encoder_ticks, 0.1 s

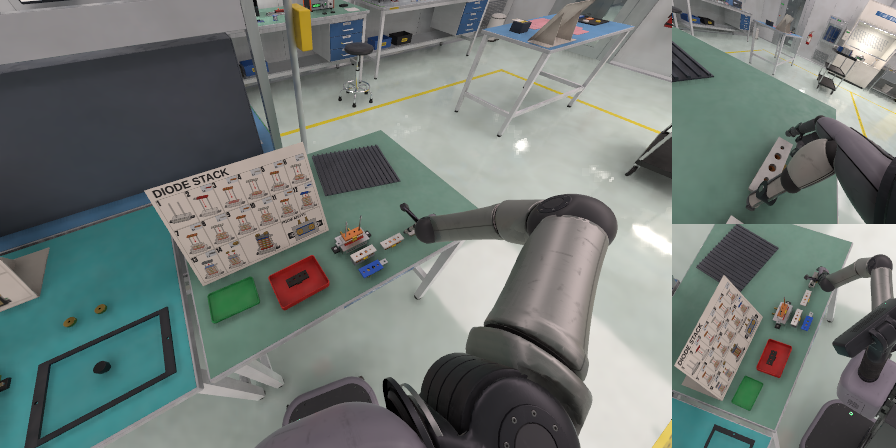R joints 110 61 19 93 30 43 -14, 508 -444 26, 46 9 -88, 20 -98 0, 60, tips 13 -11 103, 12 88 104, 5 36 62, -9 34 55. Torso joints 806. Base. Head -18 52. Camera 122 -26 672, 58 -19 -79, -31 -95 0
3304,2738,2265,3101,2388,2537,1891,60,13,-11,103,12,88,104,5,36,62,-9,34,55,806,0,0,2048,1843,2640

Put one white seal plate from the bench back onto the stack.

3262,2728,2280,3083,2360,2530,1925,60,13,-11,103,12,89,104,5,36,62,-9,34,55,806,0,0,2048,1843,2638
